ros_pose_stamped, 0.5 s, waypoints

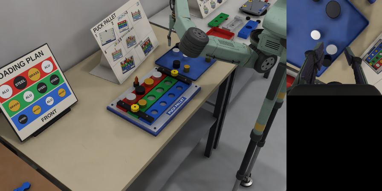R 663 0 94, 0 1 -100, 80 60 0, 52. Base. Camera -58 1260 985, 45 -61 -66, -80 -60 1
pose: {position: {x: 0.6629, y: 0.0001, z: 0.0936}, orientation: {x: -0.445, y: -0.895, z: -0.002, w: 0.002}}
gripper: {position: 0.0517}
base: {forward: 0.0000, left: 0.0000, turn_left: 0.000}

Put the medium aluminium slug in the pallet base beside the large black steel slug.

pose: {position: {x: 0.6683, y: -0.0207, z: 0.0765}, orientation: {x: -0.446, y: -0.895, z: -0.001, w: 0.000}}
base: {forward: 0.0001, left: 0.0002, turn_left: 0.000}
